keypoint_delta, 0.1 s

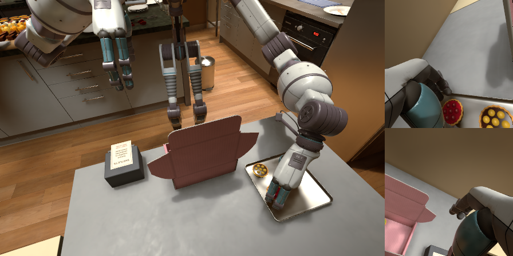R -179 221 437, 0 100 0, 13 0 -99, 119, tips 21 -14 152, 30 130 154, 6 130 155. L 239 566 261, 1 100 -1, 56 0 83, 65, tips 21 -15 154, 30 -101 155, 6 -101 155. Base. Camera 610, -4 72 69, 100 6 0

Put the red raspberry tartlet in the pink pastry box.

R500500500 L507506511502500503497500495t500500500i500500500m500500500 B500500500
